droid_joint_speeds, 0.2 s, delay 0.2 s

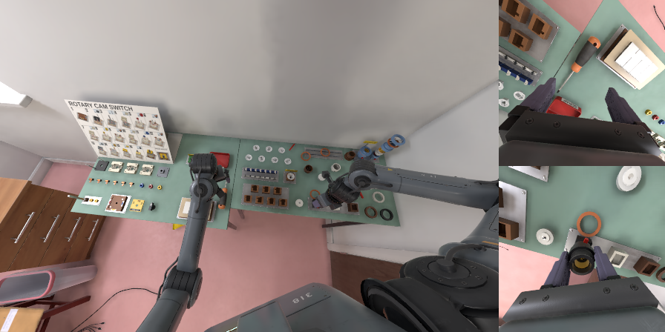R joints 20 80 -61 125 -60 -30 -60, 240 -370 66, 0 0 -100, 6 -100 0, 45. L joints 15 -4 -29 96 11 -111 19, 461 46 126, 0 0 -100, 0 100 0, 94. Torso joints 592. Base. Camera 215 -19 821, 37 -13 -92, -33 -94 0

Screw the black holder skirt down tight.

[-0.07, -0.03, 0.10, -0.02, -0.05, -0.01, 2.06, 0.62, 0.00, 0.00, 0.00, 0.00, 0.00, 0.00, 0.00, 0.00, 0.000, 0.000, 0.000, 0.00]
